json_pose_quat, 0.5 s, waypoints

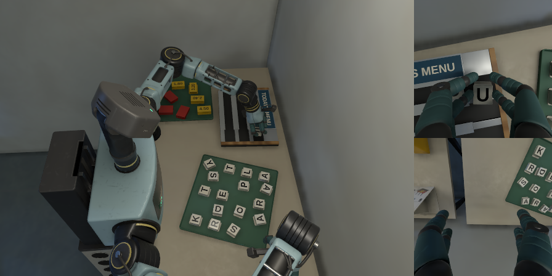R 427 -262 302, 0 0 -100, 0 100 0, 112, tips 19 -66 131, 19 66 131, -19 66 131, -19 -66 131. L 527 360 70, 36 -10 -93, -24 -97 1, 17, tips 19 18 129, 19 -15 128, -19 -24 131, -19 24 131. Base. Camera 225 -491 1162, 5 60 -80, 100 -8 0
{"right": {"position": [0.427, -0.262, 0.302], "rotation": [0.001, 0.000, -1.000, 0.001], "gripper": 0.112, "thumb": [0.019, -0.066, 0.131], "index": [0.019, 0.066, 0.131], "middle": [-0.019, 0.066, 0.131], "ring": [-0.019, -0.066, 0.131]}, "left": {"position": [0.527, 0.360, 0.070], "rotation": [0.027, 0.975, -0.117, 0.187], "gripper": 0.017, "thumb": [0.019, 0.018, 0.129], "index": [0.019, -0.015, 0.128], "middle": [-0.019, -0.024, 0.131], "ring": [-0.019, 0.024, 0.131]}, "base": [0.000, 0.000, 0.000]}

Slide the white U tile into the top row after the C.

{"left": {"position": [0.538, 0.370, 0.062], "rotation": [0.009, 0.981, -0.028, 0.190], "gripper": 0.016, "index": [0.019, -0.015, 0.129], "middle": [-0.019, -0.015, 0.128], "ring": [-0.019, 0.015, 0.128]}}
